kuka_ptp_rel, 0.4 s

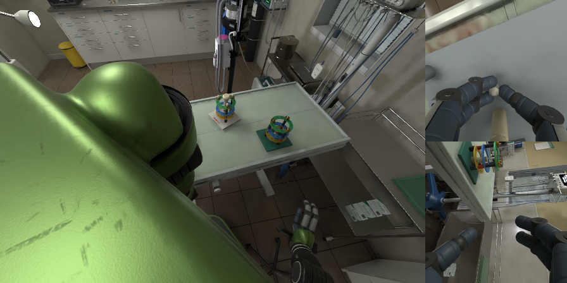R joints -25 -35 144 0 -68 1, 407 -72 198, 90 40 -17, 16 7 99, 49, tips 0 -34 145, 12 33 146, -12 33 146. L joints 93 0 110 29 -86 132, 105 635 45, -3 -2 -100, 75 66 -4, 3, tips 0 11 145, 12 -7 147, -12 -9 147. Torso joints 655. Base. Head 52 57. Camera 74 57 812, 34 43 -83, 79 -62 0

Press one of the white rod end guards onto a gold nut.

L: PTP_REL {A1 0.02, A2 0.17, A3 0.66, A4 -0.01, A5 -0.74, A6 0.39}
L: GRIP(0.0)
